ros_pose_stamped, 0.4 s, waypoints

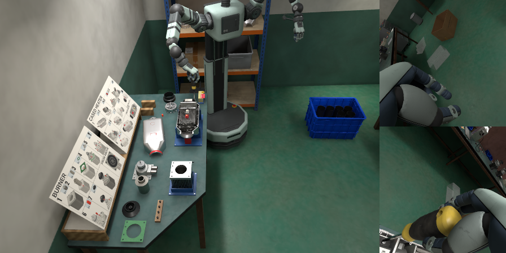R 510 -454 1108, 5 -4 -100, 72 70 1, 22, tips 12 20 104, 20 58 105, 5 52 104, -8 36 47. L 453 330 1151, -1 1 -100, -95 30 1, 5, tips 13 -26 104, 13 -52 106, 5 -36 63, -9 -34 56. Base. Camera 1854 -951 2060, -70 23 -68, 38 92 -7
right_pose: {position: {x: 0.5104, y: -0.4544, z: 1.1083}, orientation: {x: 0.388, y: 0.921, z: -0.009, w: 0.030}}
right_gripper: {position: 0.0222}
right_thumb: {thumb_x: 0.0120, thumb_y: 0.0198, thumb_z: 0.1042}
right_index: {index_x: 0.0196, index_y: 0.0576, index_z: 0.1055}
right_middle: {middle_x: 0.0050, middle_y: 0.0516, middle_z: 0.1042}
right_ring: {ring_x: -0.0085, ring_y: 0.0364, ring_z: 0.0468}
left_pose: {position: {x: 0.4534, y: 0.3296, z: 1.1512}, orientation: {x: -0.590, y: 0.807, z: 0.007, w: 0.001}}
left_gripper: {position: 0.0051}
left_thumb: {thumb_x: 0.0129, thumb_y: -0.0264, thumb_z: 0.1043}
left_index: {index_x: 0.0131, index_y: -0.0519, index_z: 0.1057}
left_middle: {middle_x: 0.0055, middle_y: -0.0364, middle_z: 0.0627}
left_ring: {ring_x: -0.0085, ring_y: -0.0340, ring_z: 0.0555}
base: {forward: 0.0000, left: 0.0000, turn_left: 0.000}

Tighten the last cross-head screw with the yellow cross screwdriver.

right_pose: {position: {x: 0.5086, y: -0.4553, z: 1.1033}, orientation: {x: 0.766, y: 0.642, z: -0.022, w: 0.018}}
right_gripper: {position: 0.0072}
right_thumb: {thumb_x: 0.0145, thumb_y: 0.0406, thumb_z: 0.0985}
right_index: {index_x: 0.0173, index_y: 0.0402, index_z: 0.0998}
right_middle: {middle_x: 0.0052, middle_y: 0.0480, middle_z: 0.1023}
right_ring: {ring_x: -0.0084, ring_y: 0.0355, ring_z: 0.0477}
left_pose: {position: {x: 0.4541, y: 0.3289, z: 1.1512}, orientation: {x: -0.590, y: 0.807, z: 0.008, w: 0.001}}
left_gripper: {position: 0.0053}
left_thumb: {thumb_x: 0.0128, thumb_y: -0.0256, thumb_z: 0.1049}
left_index: {index_x: 0.0128, index_y: -0.0521, index_z: 0.1054}
left_middle: {middle_x: 0.0054, middle_y: -0.0367, middle_z: 0.0629}
left_ring: {ring_x: -0.0085, ring_y: -0.0340, ring_z: 0.0556}
base: {forward: -0.0001, left: 0.0003, turn_left: 0.001}
